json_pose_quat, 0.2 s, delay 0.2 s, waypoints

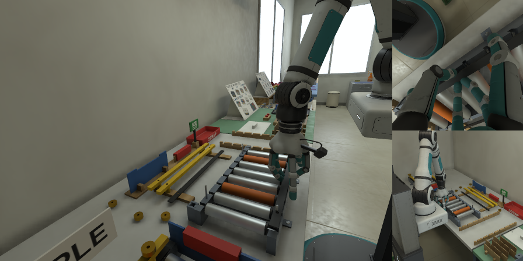R 340 296 77, 0 2 -100, 100 -2 0, 13, tips 0 -16 146, 90 -29 145, 8 11 146, -8 11 145, -100 -33 140. Base. Camera 294 873 421, 50 -81 -31, -86 -50 -8
{"arm": {"position": [0.340, 0.296, 0.077], "rotation": [0.009, -0.714, -0.700, -0.008], "gripper": 0.013, "thumb": [0.000, -0.016, 0.146], "index": [0.090, -0.029, 0.145], "middle": [0.008, 0.011, 0.146], "ring": [-0.008, 0.011, 0.145], "little": [-0.100, -0.033, 0.140]}, "base": [0.000, 0.000, 0.000]}

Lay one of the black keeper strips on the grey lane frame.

{"arm": {"position": [0.340, 0.296, 0.072], "rotation": [0.005, -0.714, -0.700, -0.004], "gripper": 0.011, "thumb": [0.000, 0.013, 0.124], "index": [0.089, -0.029, 0.145], "middle": [0.009, -0.012, 0.133], "ring": [-0.008, -0.011, 0.133]}}
